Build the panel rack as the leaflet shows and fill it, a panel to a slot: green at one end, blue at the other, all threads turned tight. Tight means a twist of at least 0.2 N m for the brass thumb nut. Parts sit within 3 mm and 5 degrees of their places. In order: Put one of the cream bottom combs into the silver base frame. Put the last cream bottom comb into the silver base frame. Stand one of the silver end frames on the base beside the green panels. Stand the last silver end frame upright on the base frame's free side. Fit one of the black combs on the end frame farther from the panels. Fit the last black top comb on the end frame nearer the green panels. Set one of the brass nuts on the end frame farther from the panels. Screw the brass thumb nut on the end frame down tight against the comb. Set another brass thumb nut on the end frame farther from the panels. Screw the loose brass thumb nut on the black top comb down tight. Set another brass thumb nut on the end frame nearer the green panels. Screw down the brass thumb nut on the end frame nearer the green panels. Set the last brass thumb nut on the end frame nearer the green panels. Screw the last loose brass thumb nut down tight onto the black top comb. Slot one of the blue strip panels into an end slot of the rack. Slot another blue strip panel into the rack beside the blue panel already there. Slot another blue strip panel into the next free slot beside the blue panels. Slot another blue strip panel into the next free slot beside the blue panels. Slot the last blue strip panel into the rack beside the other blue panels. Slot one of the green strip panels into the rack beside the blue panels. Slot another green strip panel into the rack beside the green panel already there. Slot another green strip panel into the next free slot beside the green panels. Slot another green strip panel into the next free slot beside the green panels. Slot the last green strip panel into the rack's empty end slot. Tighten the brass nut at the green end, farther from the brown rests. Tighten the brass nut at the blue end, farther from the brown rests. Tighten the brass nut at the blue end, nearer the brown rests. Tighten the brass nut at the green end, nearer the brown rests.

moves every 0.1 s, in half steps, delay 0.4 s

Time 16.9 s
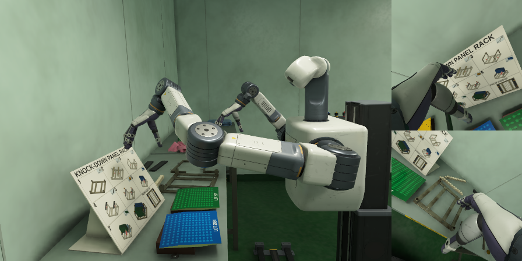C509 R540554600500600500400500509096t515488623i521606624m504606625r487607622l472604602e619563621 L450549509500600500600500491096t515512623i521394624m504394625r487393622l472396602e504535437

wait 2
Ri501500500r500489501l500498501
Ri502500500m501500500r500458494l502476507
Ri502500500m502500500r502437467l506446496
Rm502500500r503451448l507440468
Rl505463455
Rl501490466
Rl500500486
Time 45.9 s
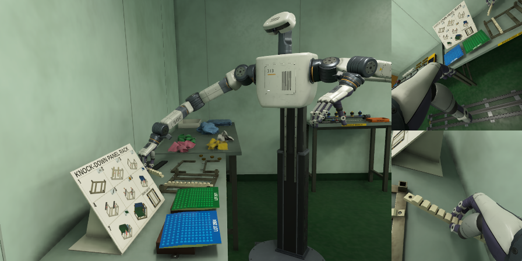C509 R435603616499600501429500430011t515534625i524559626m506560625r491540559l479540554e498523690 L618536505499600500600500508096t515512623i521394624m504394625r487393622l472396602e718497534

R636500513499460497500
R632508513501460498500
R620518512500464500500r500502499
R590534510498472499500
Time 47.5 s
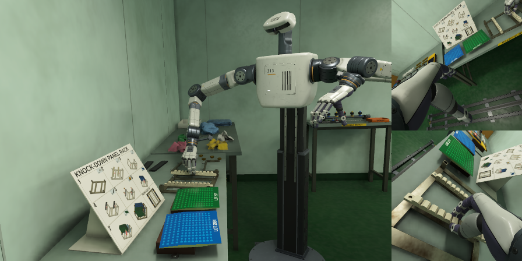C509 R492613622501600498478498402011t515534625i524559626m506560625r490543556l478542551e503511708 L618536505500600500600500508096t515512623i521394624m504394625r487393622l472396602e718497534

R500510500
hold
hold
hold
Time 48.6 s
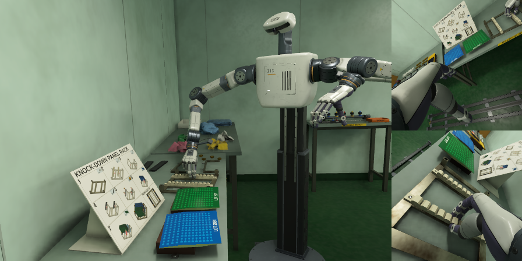C509 R492617622502600496476497403013t515532625i524560626m506560625r490543556l478542551e504515708 L618536505500600500600500508096t515512623i521394624m504394625r487393622l472396602e718497534

Rr500499503
Rr500501505l501498504
Rr500499505
Ri500499500r500499505l501499503
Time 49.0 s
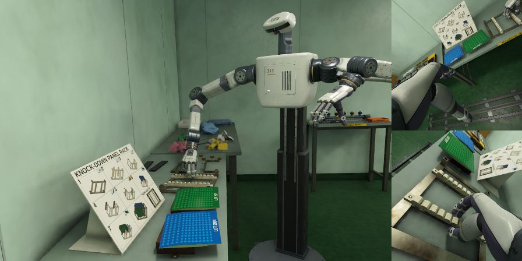C509 R492617622502600496476497403033t515523624i524571626m506571625r490541558l478541553e504515708 L618536505500600500600500508096t515512623i521394624m504394625r487393622l472396602e718497534

Rt500501500r500500502
R500486500r500500501l500500501
R500460500l500500501
R498434499
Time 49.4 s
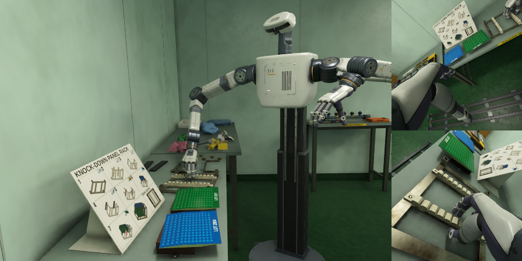C509 R492617622502600496476497403035t515522624i524572625m506571625r490540564l479539558e504515708 L618536505500600500600500508096t515512623i521394624m504394625r487393622l472396602e718497534

R500414500
R500414500500502500500
R500424500
R503450499
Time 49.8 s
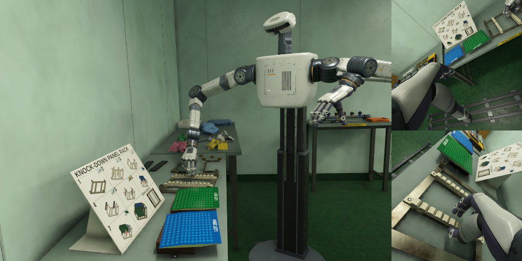C509 R492612622502600496476497403033t515522624i524571625m506571625r490540566l479539559e504513709 L618536505500600500600500508096t515512623i521394624m504394625r487393622l472396602e718497534

hold
hold
R499500502
hold
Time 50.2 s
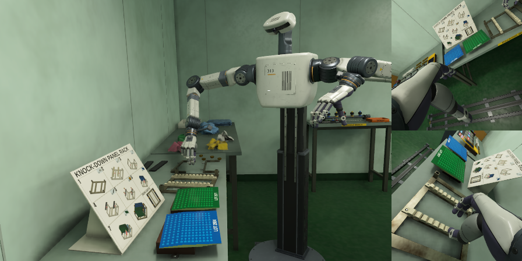C509 R491596622501600496475497403033t515523624i524571625m506571625r490540566l479539560e500497710 L618536505500600500600500508096t515512623i521394624m504394625r487393622l472396602e718497534

hold
hold
R499502502
R494504505503498502500
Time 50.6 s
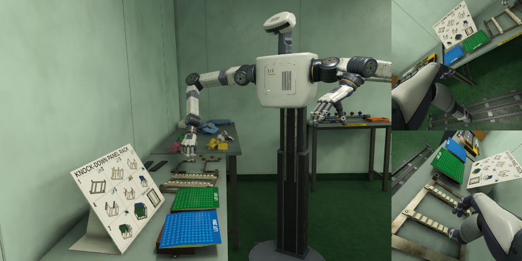C509 R492595622502600496475497403033t515523624i524571625m506571625r490540566l479539560e499493709 L618536505500600500600500508096t515512623i521394624m504394625r487393622l472396602e718497534

R488506511507498505500
R479508517509498508500
R471510524512496511500
R467514531515494513500
R462516537520494514500
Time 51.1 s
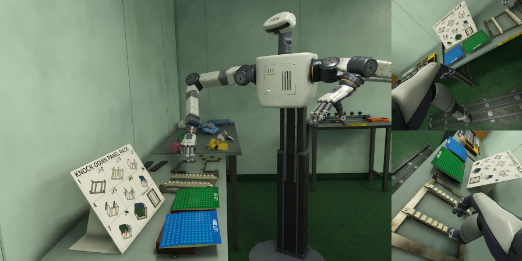C509 R491595623501600498476498403033t515523624i524571625m506571625r490540566l479539560e499493709 L618536505500600500600500508096t515512623i521394624m504394625r487393622l472396602e718497534

R458516547524492514500
R454516553529490515500
R452514559531488514500
R452514567533486513500
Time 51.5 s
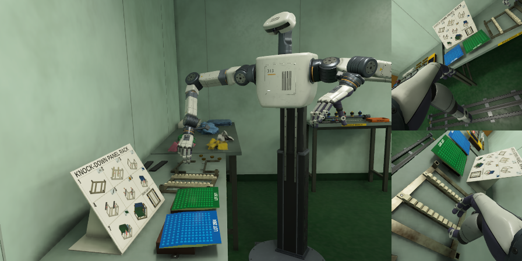C509 R485598628493600506479505402033t515523624i524571625m506571625r490540566l479539560e499492709 L618536505500600500600500508096t515512623i521394624m504394625r487393622l472396602e718497534

R453510572537484510500
R456506579539482507500
R461502582540480501500
R466498586541476497500
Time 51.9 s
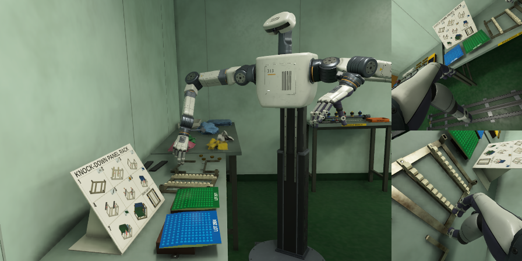C509 R475601640482595525484522404033t515523624i524571625m506571625r490540566l479539560e499491709 L618536505500600500600500508096t515512623i521394624m504394625r487393622l472396602e718497534

R470494586540474491500
R475488587538472487500
R482484580535472480500e502492501 Le498500499
R489480577531470475500e502496504 Le498500499
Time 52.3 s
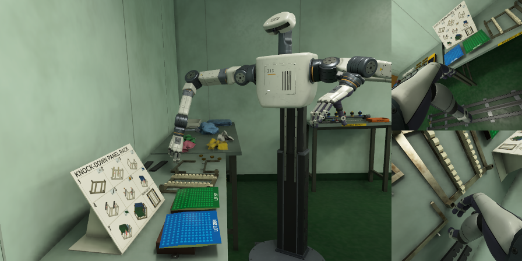C509 R466601657475585546495547412033t515523624i524571625m506571625r490540566l479539560e498489708 L618536505500600500600500508096t515512623i521394624m504394625r487393622l472396602e718497534

R493478570525468471500
R499476565520468467500
R502472557515468464500
R506472548507468461500
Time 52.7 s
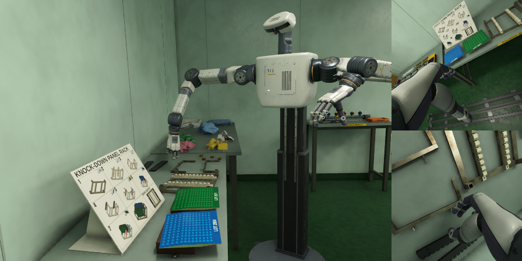C509 R461598675472574562517567428033t515523624i524571625m506571625r490540566l479539560e498486708 L618536505500600500600500508096t515512623i521394624m504394625r487393622l472396602e718497534

R507470539499468458500
R509468533494468459500
R510468524485470461500e502494504
R510470517479472464500e504498508
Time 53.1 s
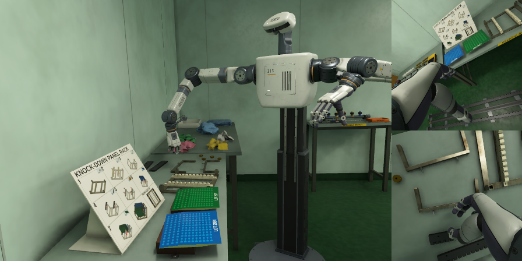C509 R461593687475572565547567443033t515523624i524571625m506571625r490540566l479539560e498484708 L618536505500600500600500508096t515512623i521394624m504394625r487393622l472396602e718497534

R509470508475472466500e502496504
R508470503473474469500e500494500
R507472500470476473500e503492502
R506472495468478476500e505496506
